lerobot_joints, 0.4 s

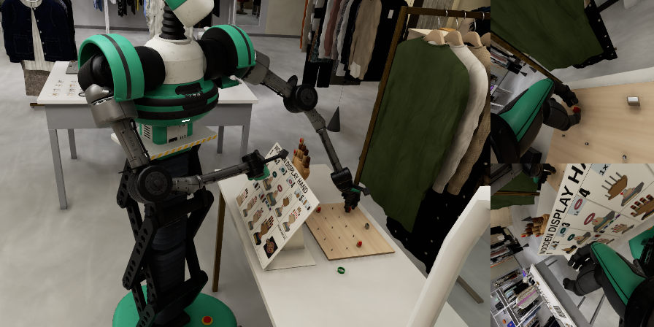R joints 33 2 -82 88 82 -50 89, 125 290 276, -78 63 4, 25 37 -90, 28, tips 15 25 124, 21 69 125, 4 68 125, -12 69 122, -28 71 109. L joints 53 51 -119 44 56 -43 128, 359 635 34, 0 7 -100, 1 -100 -7, 19, tips 15 -30 124, 24 -64 126, 6 -64 125, -10 -41 66, -21 -39 59. Torso joints 454. Base. Camera 909 -697 937, -57 67 -48, 72 69 10
{"right_j1.pos": 33.4, "right_j2.pos": 2.2, "right_j3.pos": -82.4, "right_j4.pos": 87.7, "right_j5.pos": 81.8, "right_j6.pos": -50.2, "right_j7.pos": 89.0, "right_grip.pos": 29, "right_thumb_x.pos": 15.0, "right_thumb_y.pos": 25.3, "right_thumb_z.pos": 124.3, "right_index_x.pos": 21.0, "right_index_y.pos": 68.5, "right_index_z.pos": 125.4, "right_middle_x.pos": 4.1, "right_middle_y.pos": 68.1, "right_middle_z.pos": 124.9, "right_ring_x.pos": -12.4, "right_ring_y.pos": 68.6, "right_ring_z.pos": 121.7, "right_little_x.pos": -27.6, "right_little_y.pos": 70.9, "right_little_z.pos": 109.2, "left_j1.pos": 52.6, "left_j2.pos": 50.7, "left_j3.pos": -118.8, "left_j4.pos": 43.5, "left_j5.pos": 55.7, "left_j6.pos": -42.6, "left_j7.pos": 127.8, "left_grip.pos": 20, "left_thumb_x.pos": 14.6, "left_thumb_y.pos": -29.5, "left_thumb_z.pos": 124.2, "left_index_x.pos": 23.6, "left_index_y.pos": -63.7, "left_index_z.pos": 125.6, "left_middle_x.pos": 6.5, "left_middle_y.pos": -63.7, "left_middle_z.pos": 125.2, "left_ring_x.pos": -9.5, "left_ring_y.pos": -40.6, "left_ring_z.pos": 66.2, "left_little_x.pos": -21.2, "left_little_y.pos": -38.9, "left_little_z.pos": 59.4, "t1.pos": 453.8, "forward.pos": 0.0, "left.pos": 0.0, "turn_left.pos": 0.0}

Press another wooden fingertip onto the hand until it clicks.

{"right_j1.pos": 33.4, "right_j2.pos": 2.2, "right_j3.pos": -82.4, "right_j4.pos": 87.7, "right_j5.pos": 81.8, "right_j6.pos": -50.2, "right_j7.pos": 89.0, "right_grip.pos": 29, "right_thumb_x.pos": 15.0, "right_thumb_y.pos": 25.1, "right_thumb_z.pos": 124.3, "right_index_x.pos": 20.9, "right_index_y.pos": 68.6, "right_index_z.pos": 125.4, "right_middle_x.pos": 4.1, "right_middle_y.pos": 68.3, "right_middle_z.pos": 125.3, "right_ring_x.pos": -12.5, "right_ring_y.pos": 68.6, "right_ring_z.pos": 121.8, "right_little_x.pos": -27.6, "right_little_y.pos": 71.3, "right_little_z.pos": 109.2, "left_j1.pos": 52.6, "left_j2.pos": 50.7, "left_j3.pos": -118.8, "left_j4.pos": 43.6, "left_j5.pos": 55.7, "left_j6.pos": -42.6, "left_j7.pos": 127.8, "left_grip.pos": 7, "left_thumb_x.pos": 14.7, "left_thumb_y.pos": -35.6, "left_thumb_z.pos": 124.3, "left_index_x.pos": 23.6, "left_index_y.pos": -56.4, "left_index_z.pos": 125.7, "left_middle_x.pos": 6.5, "left_middle_y.pos": -55.8, "left_middle_z.pos": 125.3, "left_ring_x.pos": -9.6, "left_ring_y.pos": -40.6, "left_ring_z.pos": 65.5, "left_little_x.pos": -20.9, "left_little_y.pos": -39.1, "left_little_z.pos": 58.6, "t1.pos": 453.8, "forward.pos": 0.0, "left.pos": 0.0, "turn_left.pos": 0.0}
